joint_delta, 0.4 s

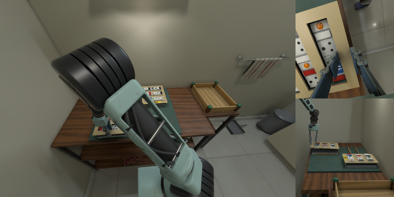R joints -60 35 -15 106 15 43 127, 337 359 99, -4 -1 -100, -100 0 4, 30. Torso joints 420. Base. Camera 2 129 710, 71 -5 -70, -8 -100 0

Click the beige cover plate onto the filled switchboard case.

R500509502503502486500488 B500500500
